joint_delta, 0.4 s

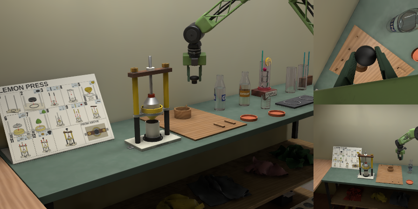R joints 10 33 94 -12 49 72, 873 -175 165, 5 -17 -98, -96 -27 0, 44. Torso joints 560. Base. Camera 413 1629 536, 33 -91 -25, -94 -34 -3

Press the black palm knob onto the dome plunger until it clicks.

R439475482515526380490 B500500500
